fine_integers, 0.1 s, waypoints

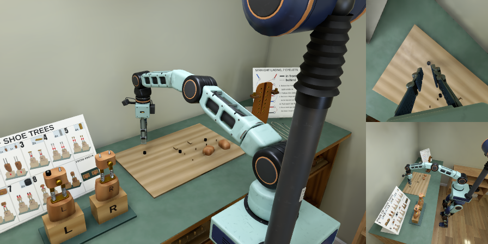R 722 0 100, -1 2 -100, 81 -58 -2, 27. Base. Camera -309 594 811, 69 -55 -47, -61 -79 3
72244,42,10038,-27767,-14244,65,2742,0,0,0

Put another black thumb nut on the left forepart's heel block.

72632,-370,9038,-27864,-14242,-23,2742,0,15,4
